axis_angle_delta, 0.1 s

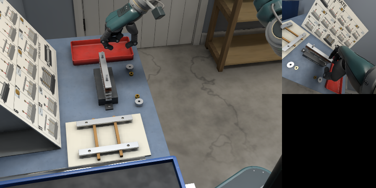R 386 -487 135, -1 -1 -100, 92 -39 0, 20, tips 18 23 111, 16 73 115, 6 43 81, -10 40 66, -21 39 59. Camera 825 211 782, -42 -56 -72, -82 57 5

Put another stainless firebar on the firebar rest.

position: 0.0 0.0 0.0; gripper: 8.2; thumb: -0.1 -3.3 1.3; index: 0.6 3.1 1.0; middle: 0.0 5.5 4.5; ring: 0.0 0.0 0.0; little: 0.0 0.0 0.0
